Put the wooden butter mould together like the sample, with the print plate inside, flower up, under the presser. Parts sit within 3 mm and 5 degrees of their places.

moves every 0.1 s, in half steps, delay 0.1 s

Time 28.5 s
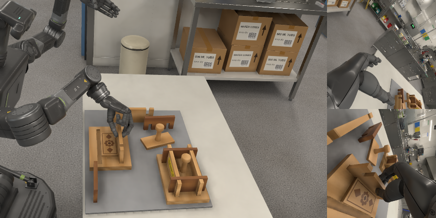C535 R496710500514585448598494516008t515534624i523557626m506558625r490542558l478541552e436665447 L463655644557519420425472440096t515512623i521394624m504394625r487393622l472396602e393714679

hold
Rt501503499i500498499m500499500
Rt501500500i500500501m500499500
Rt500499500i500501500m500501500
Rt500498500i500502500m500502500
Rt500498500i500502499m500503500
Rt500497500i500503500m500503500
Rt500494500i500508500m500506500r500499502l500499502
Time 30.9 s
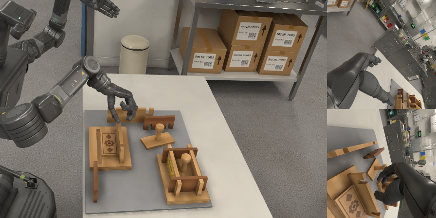C535 R497699511529586458584498554026t515526624i523567626m506567625r490541566l478539560e433665445 L463655644557519420425472440096t515512623i521394624m504394625r487393622l472396602e393714679

R502496530502462502500
R502496530502462502500
R502498530502460504500
R502500530502460504500e506512500
R502498530502460504500
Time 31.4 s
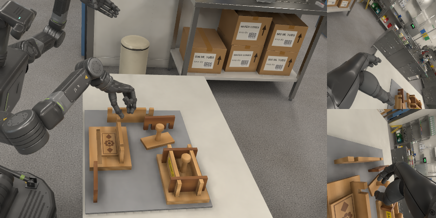C535 R498699519538587470561500579026t515526624i523567626m506567625r490541566l478539560e435670443 L463655644557519420425472440096t515512623i521394624m504394625r487393622l472396602e393714679

R502496530500460504500
R502498530500460504500
R504498530502460504500
R502498530502460504500
R502498530502460504500
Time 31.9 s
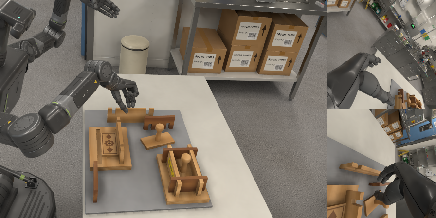C535 R500699528543589485530501595026t515526624i523567626m506567625r490541566l478539560e438674445 L463655644557519420425472440096t515512623i521394624m504394625r487393622l472396602e393714679

R502498532502460504500
R504498530502462504500
R504500530502460504500
R504506526500464502500
R502514518500474502500
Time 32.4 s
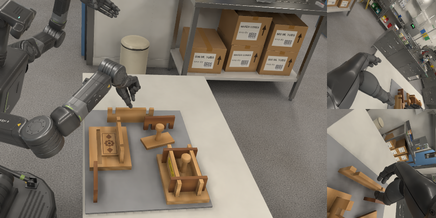C535 R501700537541591502495500600026t515526624i523567626m506567625r490541566l478539560e444679452 L463655644557519420425472440096t515512623i521394624m504394625r487393622l472396602e393714679

R500516510500484502500e508512512
Re502502504
R498500500
hold
hold
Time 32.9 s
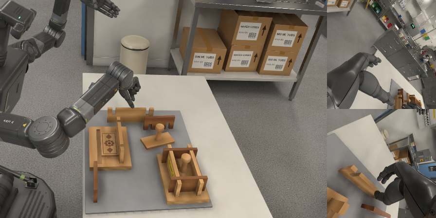C535 R502702540540592507482500598026t515526624i523567626m506567625r490541566l478539560e446682455 L463655644557519420425472440096t515512623i521394624m504394625r487393622l472396602e393714679

R498514498500500498500
R498530498
R498538496
R498532496
R498528498
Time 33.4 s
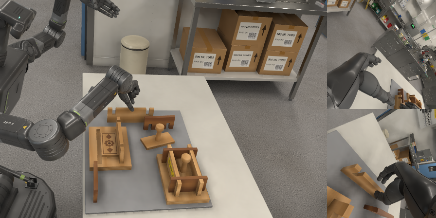C535 R502707540540591507482500598026t515526624i523567626m506567625r490541566l478539560e446684454 L463655644557519420425472440096t515512623i521394624m504394625r487393622l472396602e393714679

R498522498
R496514498
hold
hold
hold
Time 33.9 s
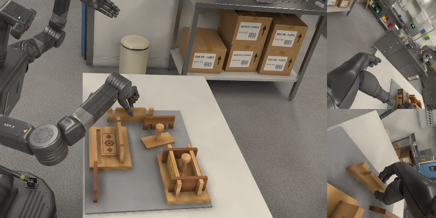C535 R502713540540591507482500598026t515526624i523567626m506567625r490541566l478539560e446687452 L463655644557519420425472440096t515512623i521394624m504394625r487393622l472396602e393714679

Rt500505500i500494500m500496500
hold
Ri500494499m500496500
Rt500504500i500494499m500495500
Rt500504500i500495500
Rt500504500m500495500
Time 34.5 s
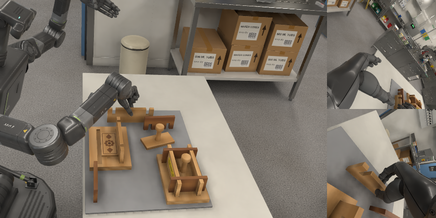C535 R502713540540591507482500598015t515531624i523560625m506562625r490541566l478539560e446687453 L463655644557519420425472440096t515512623i521394624m504394625r487393622l472396602e393714679

Rt500504500i500501500m500496500
Rt501503499i500498499m500499499
Rt501507498i499496499m500499499r500500497l501501498
Rt501506498i499496499
R498486498t501507498i499495499m500497499r500500497l501500497
